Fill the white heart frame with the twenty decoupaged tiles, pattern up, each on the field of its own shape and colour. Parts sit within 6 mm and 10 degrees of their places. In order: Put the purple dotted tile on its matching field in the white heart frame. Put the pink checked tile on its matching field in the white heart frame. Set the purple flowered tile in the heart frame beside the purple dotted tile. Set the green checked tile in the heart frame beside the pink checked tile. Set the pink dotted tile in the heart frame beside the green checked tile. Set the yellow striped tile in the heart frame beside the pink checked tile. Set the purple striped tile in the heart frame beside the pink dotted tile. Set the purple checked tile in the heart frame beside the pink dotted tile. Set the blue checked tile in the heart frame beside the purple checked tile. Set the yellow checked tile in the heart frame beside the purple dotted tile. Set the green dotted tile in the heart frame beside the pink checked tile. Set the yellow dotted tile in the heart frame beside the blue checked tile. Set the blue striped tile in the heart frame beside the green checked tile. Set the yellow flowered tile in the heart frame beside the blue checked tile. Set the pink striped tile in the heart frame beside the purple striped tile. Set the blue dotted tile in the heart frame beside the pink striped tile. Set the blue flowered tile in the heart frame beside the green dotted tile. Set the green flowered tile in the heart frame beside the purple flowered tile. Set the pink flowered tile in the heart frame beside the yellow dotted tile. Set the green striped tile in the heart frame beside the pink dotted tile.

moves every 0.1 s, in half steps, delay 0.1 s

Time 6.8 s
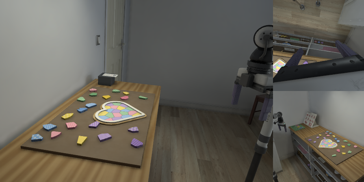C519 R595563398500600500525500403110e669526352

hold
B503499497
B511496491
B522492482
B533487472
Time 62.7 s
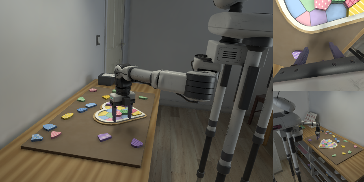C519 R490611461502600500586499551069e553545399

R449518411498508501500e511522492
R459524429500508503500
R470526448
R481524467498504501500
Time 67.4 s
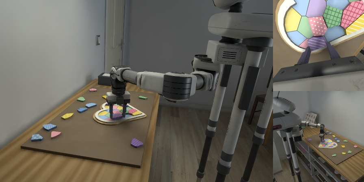C519 R485617480501600501595499532055e537548408

R506508501500496500500
R506506501
R503504500500498500500
hold
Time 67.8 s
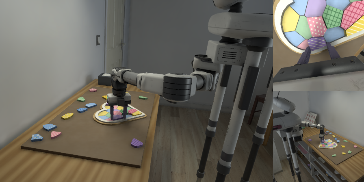C519 R486619481501600501594499534055e537549407

hold
R500498500500500500510
R500498500500500500507
R500500500
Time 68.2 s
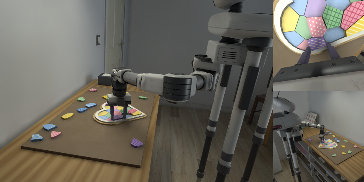C519 R486619481501600501594499534055e537549407

hold
hold
R500492500e500502500
R502482499500500500509e503500498
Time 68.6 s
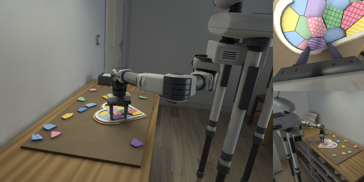C519 R486619481501600501594499534062e537549407

R507474490500510500500
R516470474500522500500
R527472451500540500500
R537478432500556500500
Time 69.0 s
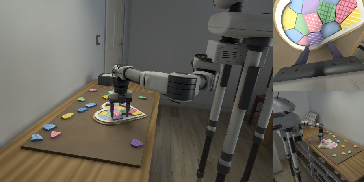C519 R488613477501600501597499523071e540548405

R545484416500570500500
R552492404500578500500
R554500400499584498500
R555506402499584498500e614524470
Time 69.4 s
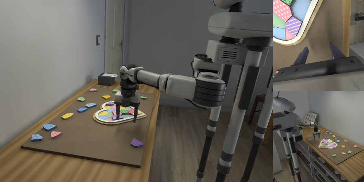C519 R498611459500600501596500472071e559548397

R552512408499578498500
R547518417500570500500
R537524434500556500500
R525528453499542498500
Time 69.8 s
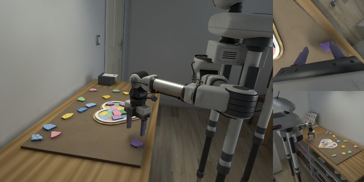C519 R509614439499600501564501424071e586554392

R515524472499526498500
R507516485500514500500
R504510492
hold
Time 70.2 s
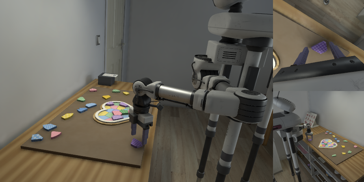C519 R511618435500600501554501416071e590556391

hold
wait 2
R498506504
R498512504
R498514504
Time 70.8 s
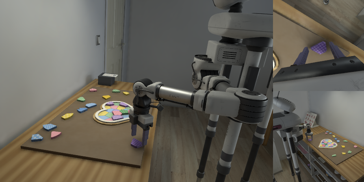C519 R511619435500600501554501416071e590556391

R500512503500500500479
R501508502
R500504500
hold
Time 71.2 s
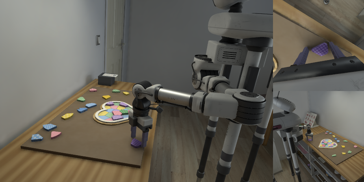C519 R511621435500600501554501416070e590557391

hold
hold
R500488500500500500494
R500474503500498500500
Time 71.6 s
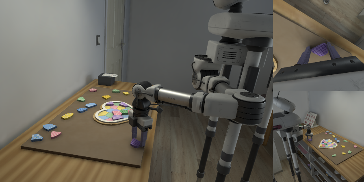C519 R511621435500600501554501416055e589557391

R493462517500486500500
R483460534500472500500
R470466558499454498500
R463476578500440500500
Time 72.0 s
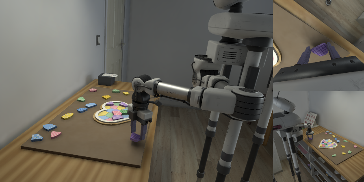C519 R509614439500600501562501422055e586553392

R455486596500426500500
R451492604500418500500
R449498608500414500500
R450500609501414502500
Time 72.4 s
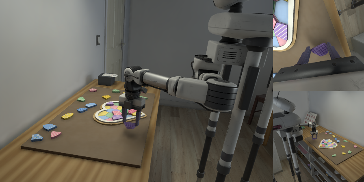C519 R500611458501600500593499462055e564548395

R450500609501414502500
R449500608501414502500
R449502608501414502500
R449506608500416500500
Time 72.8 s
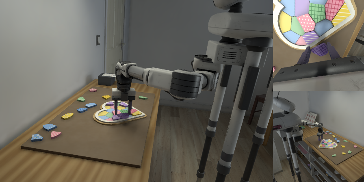C519 R490611481501600500597499524055e539545406

R455510599500422500500
R460514585500432503500
R469516564500448503500
R478514545501464502500
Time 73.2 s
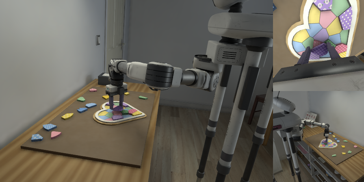C519 R480613502502600500569498572055e521543422

R489512525501478502500
R494510512500490500500
hold
hold
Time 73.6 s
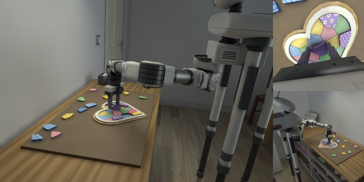C519 R477615508501600501555499584055e516544428

hold
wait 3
R498502501
R498504501500502500500
R500508500
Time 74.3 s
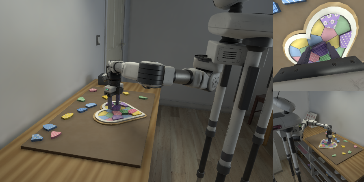C519 R477616508501600501555499584055e516544428

R500510500
R500510500
R500508500
R500508497
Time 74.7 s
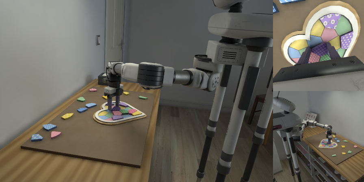C519 R477618508501600501555499583055e515545428

R500506497500500500510
R502504499500500500507
hold
hold
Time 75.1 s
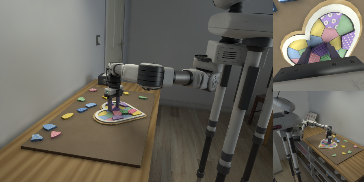C519 R477619508501600501555499583056e516546428

hold
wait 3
R500490500e502502496
R497480500500500500506
R482472498
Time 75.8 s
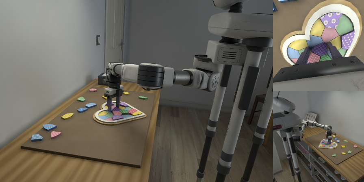C519 R477618508501600501555499583062e516546428

R460470496
R435474492
R414482490500502500500
R395492491
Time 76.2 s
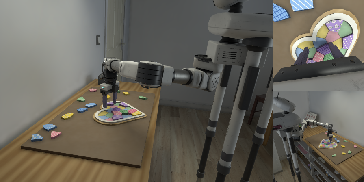C519 R469612507501600501555499583068e514544430

R387502490500502500500
R394512490
R407522490500502503500
R428526492500504503500
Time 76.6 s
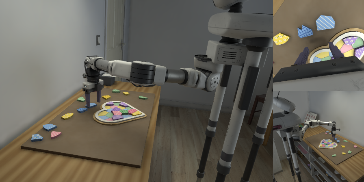C519 R447612505502600501556498582068e508547440

R449526494
R472522498
R486516500
R494508499
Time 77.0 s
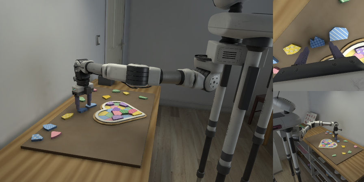C519 R435617504501600501558498582068e504552447

hold
R500502500
hold
hold
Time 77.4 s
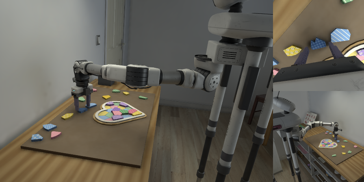C519 R434618504501600501558499582068e504552447

hold
R498506501
R497512500
R497514500
R498512501500500500480
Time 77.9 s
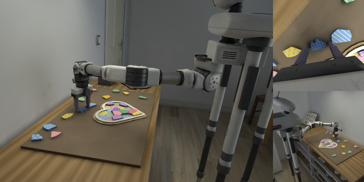C519 R434620504501600501558499582068e503553448

R498508501
R500504500
hold
R500500500
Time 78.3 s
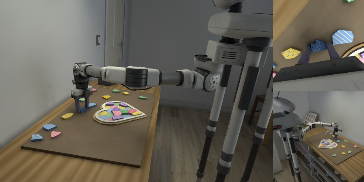C519 R434622504501600501558499582053e503554448

hold
R500500500500500500494
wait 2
R500486500
R504472502
R524462503500494500500
R551462506500488500500
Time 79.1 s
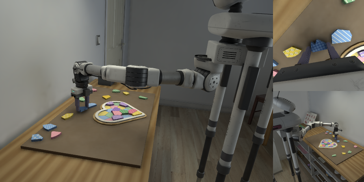C519 R434619505501600501558499582053e504552448

R582466508500482500500
R607476512500478500500
R618494514499474498500
R615510513500474497500
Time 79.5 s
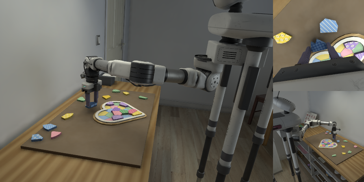C519 R450612506500600501548499588053e509546438

R593516510500480497500
R566516507500486497500e514506478
R538514505500492500500
R518510502500496500500
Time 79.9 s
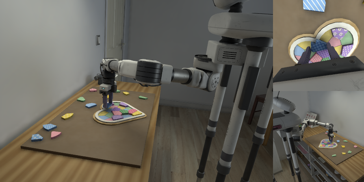C519 R470614508501600500534499594053e514544431

hold
R500502500
hold
hold
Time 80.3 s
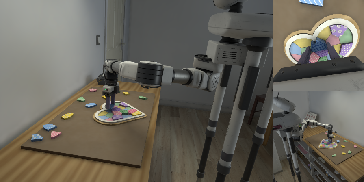C519 R472615508501600500532499595053e515545430

R500500500
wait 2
R500502500
R502504499
R502506499
R500508500
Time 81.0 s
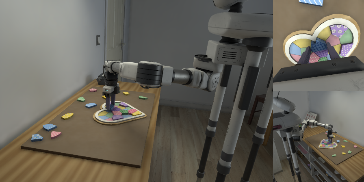C519 R473616508501600500532499595053e515545430

R500510500
R500510500
R500508500500502500500
R500508500
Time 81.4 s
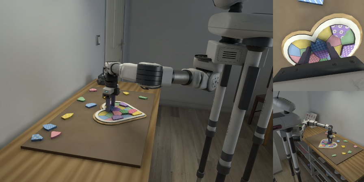C519 R473618508501600501533499595053e514546430

R499508498500502500500
hold
R500502500
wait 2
R500500500500500500510
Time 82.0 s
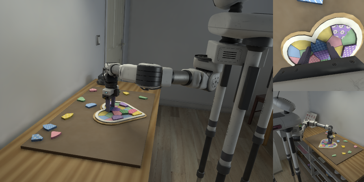C519 R472619508501600501534499594053e514547430

R500500500500500500507
hold
hold
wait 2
R500494500
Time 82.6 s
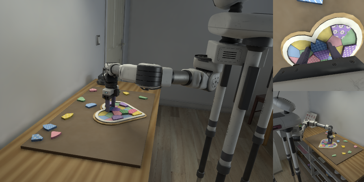C519 R472619508501600501533499594060e514547430

R500484500
R499474508500494500500
R494468526500480500500
R486470549500462500500
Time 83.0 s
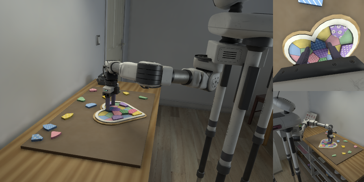C519 R472616509501600501530499595060e514545430

R482476572500446500500
R477484588501432502500
R475490602501422502500
R472496609500416500500
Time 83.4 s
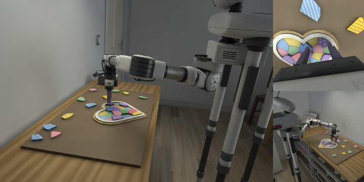C519 R468611525501600501488499599060e508542442

R472502611500414500500
R474510605501420502500
R476518593501428502500
R480524576501440502500
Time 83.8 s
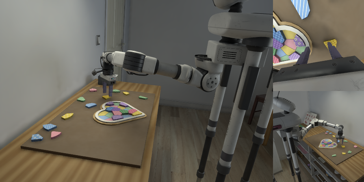C519 R462613550501600501430500571060e499542469

R485528555500456503500
R490524534501472502500
R494516516500486500500
R497510507500494500500
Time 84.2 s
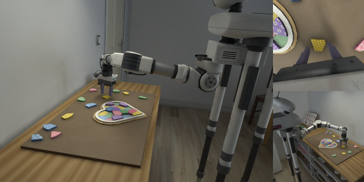C519 R460617559501600501415500552060e498545478

hold
R500502500
hold
hold
hold
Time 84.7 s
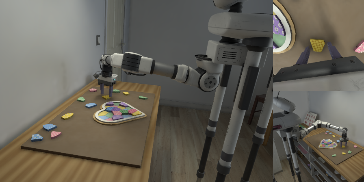C519 R459618559501600501414500552060e498545478

R500506500
R499512498
R499516498
R499514498500500500481
R500508500
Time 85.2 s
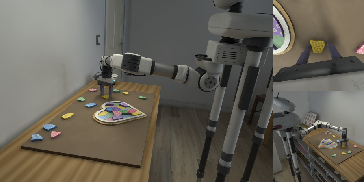C519 R459621559501600501415500552060e498547478

R500504500
hold
hold
hold
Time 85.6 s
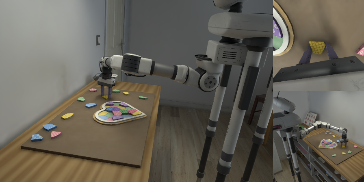C519 R459621559501600501415500552047e497547478

R500486500
R502472499500502500494
R505462494500514500500
R510462486500530500500
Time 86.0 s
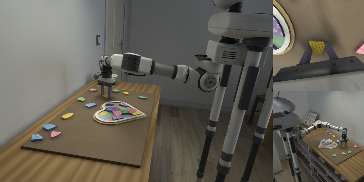C519 R459619559501600501415500552046e498546478

R517466476500548500500
R523476466500564500500
R528484460499578498500
R532492455499586498500
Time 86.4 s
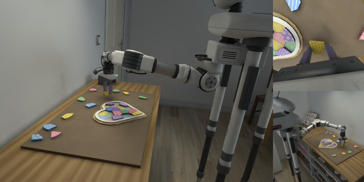C519 R463612554500600501437499577046e499542471

R533498454499590498500
R532500455502592499500
R532500455500592497500e512514445
R532500452499590498500
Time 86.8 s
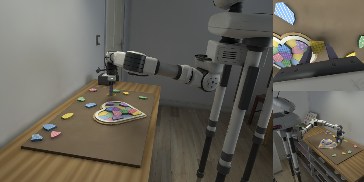C519 R470611544501600501497499600046e501542460

R532500452500590500500
R533500454500590500500
R533500454499590498500
R532502455499590498500
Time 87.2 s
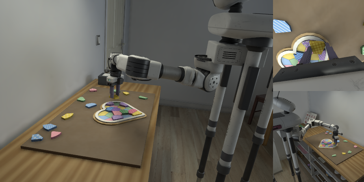C519 R477611534501600501559499581046e504544448

R531502453499590498500
R531504453500590500500
R529510457500582500500
R526514464499572498500
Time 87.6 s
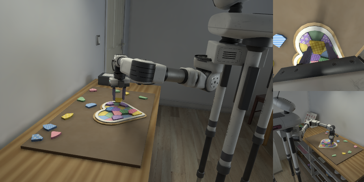C519 R483611524501600500596499527046e509545438

R520516473499554498500e513520473
R513516481500538500500
R507514490500522500500
R504510495500510500500
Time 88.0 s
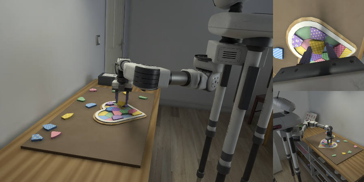C519 R488614518501600500599499486046e512549432

hold
R500502500
hold
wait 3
R499504498500502500500
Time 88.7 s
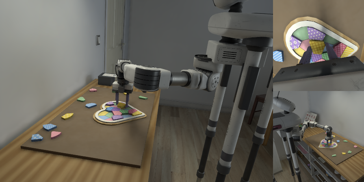C519 R488616518501600500598499481046e513550431

R499506498
R500508500
R498508501
R500508500
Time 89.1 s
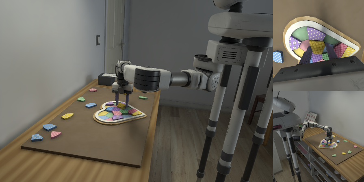C519 R488617517501600500598499481046e513550431

R498508501
R498510501500502500500
R497508502
hold
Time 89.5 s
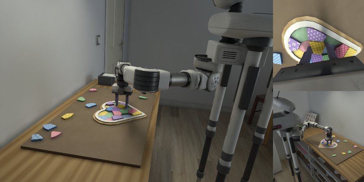C519 R488619518501600500598499480046e512551432

R498502501
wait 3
R500500500500500500510
R500500500500500500508
hold
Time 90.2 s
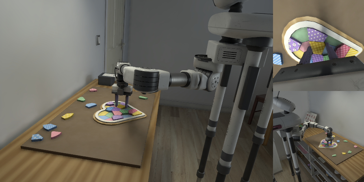C519 R487619518501600500598499480046e512551432

hold
R500494500
R500484500
R506476508500494500485
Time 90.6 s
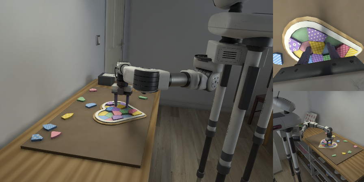C519 R487618518501600500598499480054e512551432

R516470523500482500500
R533470546500466500500
R548476567500452500500
R561484585500440500500
